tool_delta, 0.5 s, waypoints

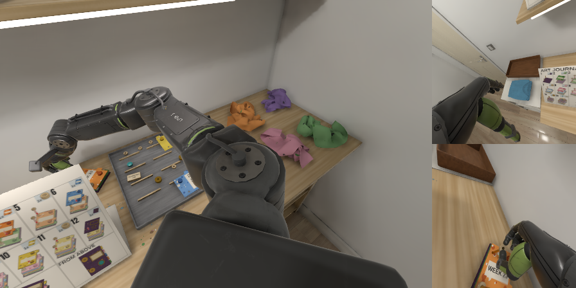R -526 550 396, 0 100 -2, -99 0 16, 4, tips 18 33 106, 18 60 108, 7 43 68, -10 41 60, -22 40 54. L -515 94 -174, 0 100 0, 97 0 -26, 96, tips 15 12 123, 21 -106 124, 4 -106 125, -13 -107 122, -28 -104 102. Base. Head -75 45. Camera 618, 0 70 71, 100 0 0

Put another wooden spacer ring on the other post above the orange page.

R499500541500498500498t500501499i500497499m500500500r500500501l500500500 L500500500500500500500 B500500500
